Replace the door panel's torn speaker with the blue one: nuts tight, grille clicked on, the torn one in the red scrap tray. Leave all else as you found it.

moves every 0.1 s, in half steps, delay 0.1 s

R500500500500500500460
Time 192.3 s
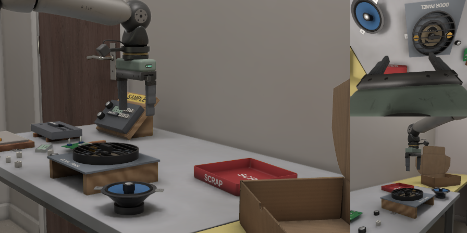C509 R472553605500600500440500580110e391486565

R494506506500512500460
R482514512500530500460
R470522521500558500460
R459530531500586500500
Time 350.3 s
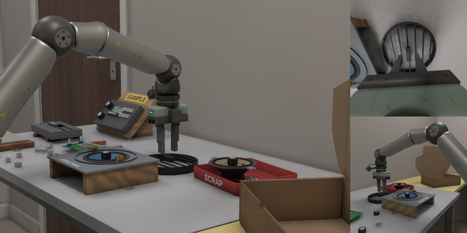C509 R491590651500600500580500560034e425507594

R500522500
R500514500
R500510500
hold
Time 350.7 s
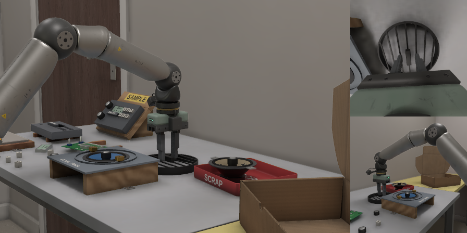C509 R491594652500600500580500560034e426508595

hold
R500500500500500500466
hold
hold
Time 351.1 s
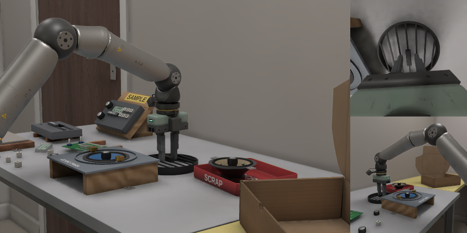C509 R491594651500600500580500560016e426508595

hold
R500496500
R500484500
R500468500
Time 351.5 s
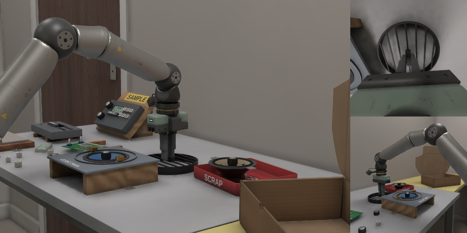C509 R491594651500600500580500560012e426508595

R500440500
R498418499
R493414493
R481426485
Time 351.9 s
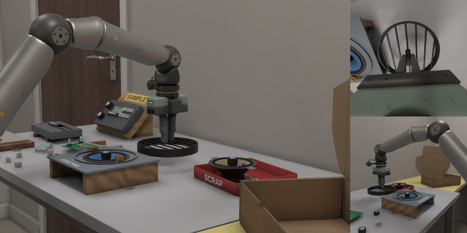C509 R490580651501600500580499560012e423506593

R457454467
R433482450
R421496438
R418500435
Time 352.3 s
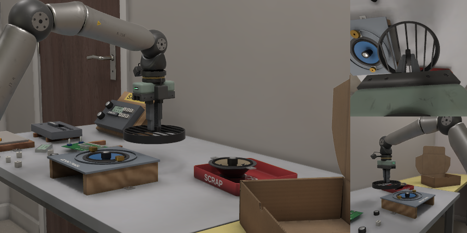C509 R479571643501600500580499560012e414498586

R416500434
R415500436
R420500439
R429500445
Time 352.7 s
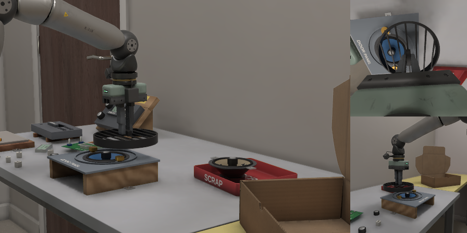C509 R461572629501600500580499560012e397488573

R449504460
R469508478
R487508491
hold
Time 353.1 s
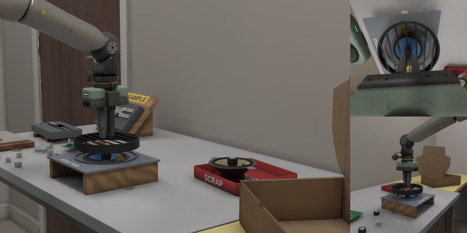C509 R451573621500600500580500560012e386486565

hold
hold
R500508500
R500518500
R500522500
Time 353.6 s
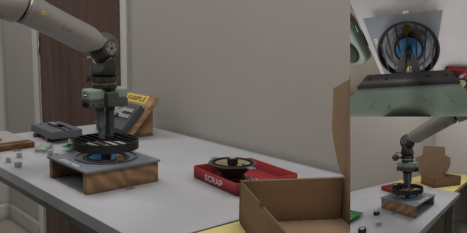C509 R451574621500600500580500560012e386486565

R500522500
R500518500
R500514500
R500512500
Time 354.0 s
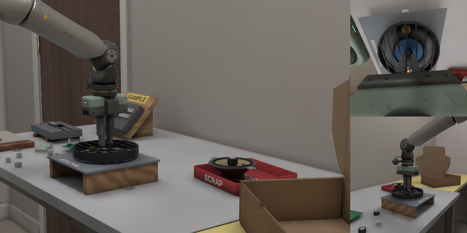C509 R451578621500600500580500560012e388486566

R500514500
R500516500
R500522500
R500528500
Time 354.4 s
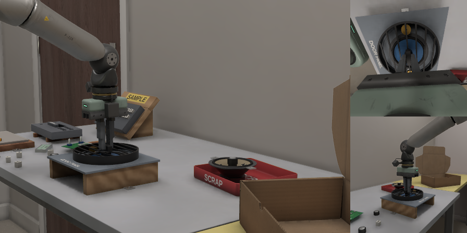C509 R451580621500600500580500560012e388486566

R500534500
R500536500
R500534500
R500526500
R500518500
R500508500
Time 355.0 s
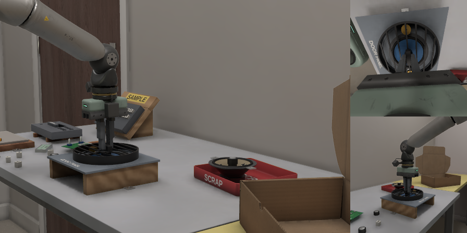C509 R451580621500600500580500560012e388486566

R500500500
R500496500
hold
R500494500
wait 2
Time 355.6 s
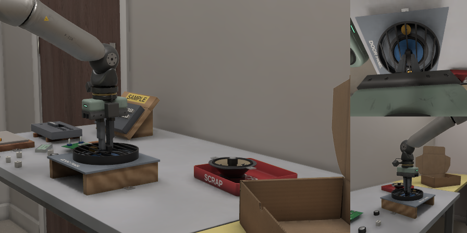C509 R451580621500600500580500560012e388486566

R500494500500498500521
hold
hold
hold
R500496500
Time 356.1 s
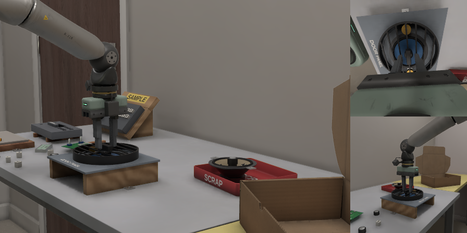C509 R451579621501600500579500561033e388486566

R500482500
R500462500500500500540
R500438500500500500540
R500424500500500500540
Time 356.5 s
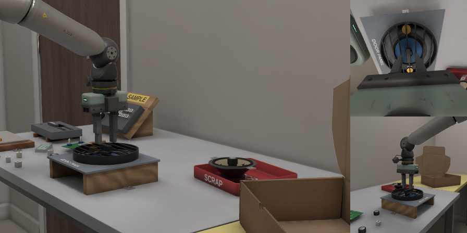C509 R451575621500600500579500561038e386486565

R500420500500500500511
R500432500
R500452500
R500474500
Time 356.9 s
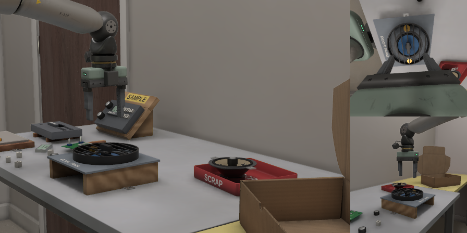C509 R451558621501600500579499561080e383485562

hold
hold
R500500500
hold
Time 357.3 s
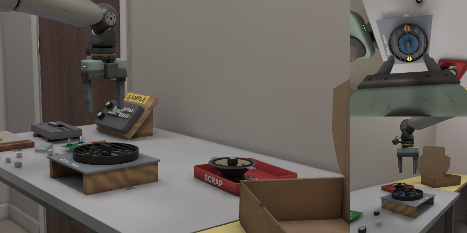C509 R451555621501600500579499561080e383485562

hold
hold
hold
hold
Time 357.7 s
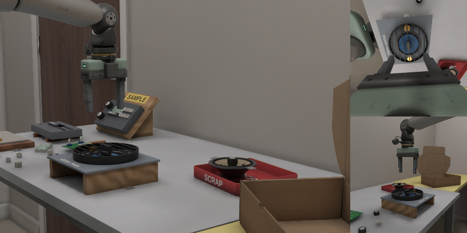C509 R451555621501600500579500561080e383485562

hold
hold
hold
hold
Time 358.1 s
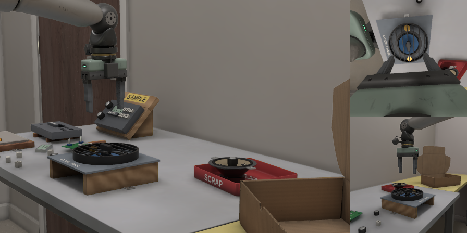C509 R451555621501600500579500561080e383485562

done
